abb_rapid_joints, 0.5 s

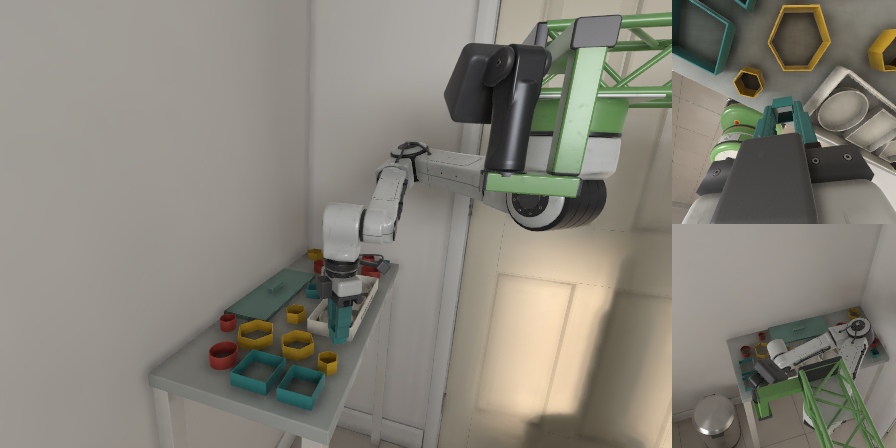R joints 49 96 -109 142 78 -73 51, 683 61 57, 0 1 -100, 67 -75 0, 28. Torso joints 354. Camera 509 640 434, 30 -92 -25, -95 -32 4
MoveAbsJ [49.5,96.2,-109.2,141.9,78.2,-73.0,51.4], vmax, fine, tool0;
g_MoveTo 27.5;
Set_torso [353.6];

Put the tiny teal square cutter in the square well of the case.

MoveAbsJ [63.3,100.5,-103.2,140.9,86.3,-73.0,52.4], vmax, fine, tool0;
g_MoveTo 25.3;
Set_torso [351.6];
